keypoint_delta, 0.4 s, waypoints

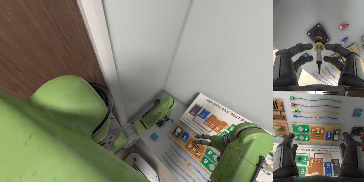R 397 600 85, 0 100 0, -75 0 66, 126, tips 18 -74 147, 18 74 147, -18 74 147, -18 -74 147. L 202 749 319, 0 100 0, 100 0 10, 27, tips 19 21 130, 18 -22 130, -18 -21 130, -18 21 130. Base. Camera 834, 0 77 64, 100 0 0

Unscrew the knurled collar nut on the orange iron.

R499500500501500501501500501t500500500i500500500m500500500r500500500 L484500506481500463519500537t500500500i500500500m500500500r500500500 B500501500
